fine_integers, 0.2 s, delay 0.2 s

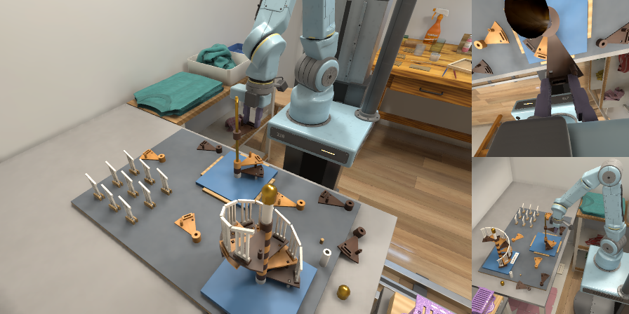R 403 -29 178, 11 -1 -99, -1 -100 1, 25. Base. Camera 939 286 566, -63 -45 -64, -57 82 -1
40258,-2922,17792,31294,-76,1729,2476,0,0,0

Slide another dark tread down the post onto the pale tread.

40250,-2893,11015,31290,-69,1767,0,1,-3,0
